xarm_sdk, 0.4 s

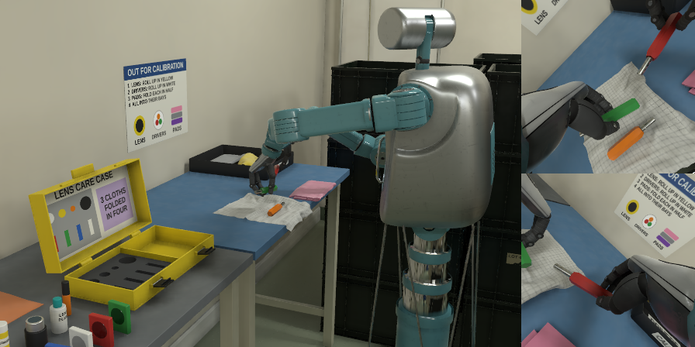R 577 -191 923, 9 13 -99, 97 20 11, 15, tips 16 32 124, 22 61 124, 5 63 125. L 536 4 886, -25 -4 -97, -97 6 24, 10, tips 16 -35 124, 22 -60 125, 5 -60 125. Base. Camera -197 1781 1462, 38 -89 -26, -92 -39 1
right.set_servo_cartesian([577.4, -190.8, 922.5, 173.5, -6.5, 102.2])
right.set_gripper_position(132)
right.move_thumb(15.5, 31.9, 124.1)
right.move_index(21.8, 60.8, 124.5)
right.move_middle(4.7, 63.0, 125.3)
left.set_servo_cartesian([535.6, 3.8, 885.6, 165.9, -3.3, -92.7])
left.set_gripper_position(88)
left.move_thumb(16.0, -35.0, 123.7)
left.move_index(21.8, -59.9, 125.1)
left.move_middle(4.5, -60.1, 124.8)
base.move(0.0, 0.0, 0.0)

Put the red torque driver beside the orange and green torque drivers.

right.set_servo_cartesian([563.9, -195.3, 918.9, 174.1, -7.6, 100.9])
right.set_gripper_position(0)
right.move_thumb(17.2, 54.1, 115.9)
right.move_index(20.9, 49.2, 120.0)
right.move_middle(4.3, 53.9, 121.3)
left.set_servo_cartesian([532.6, -1.4, 871.6, 160.1, -2.2, -90.3])
left.set_gripper_position(0)
left.move_thumb(17.6, -45.1, 120.6)
left.move_index(20.9, -50.9, 122.0)
left.move_middle(4.6, -57.5, 123.9)
base.move(0.1, -0.1, 0.0)
